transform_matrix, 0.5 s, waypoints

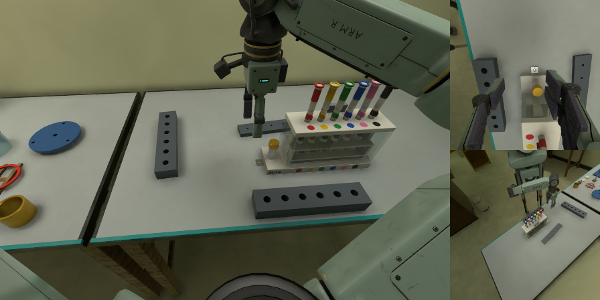R 596 138 189, 2 -2 -100, 88 48 1, 60. Base. Head 26 46. Camera 229 35 482, 62 30 -72, 44 -90 0
matrix: -0.475 0.880 0.019 0.596 0.880 0.475 -0.024 0.138 -0.030 0.005 -1.000 0.189; gripper: 0.060
base: 0.000 0.000 0.000
head: 0.453 0.803

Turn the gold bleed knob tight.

matrix: -0.475 0.880 -0.004 0.583 0.880 0.475 -0.001 0.145 0.001 -0.004 -1.000 0.201
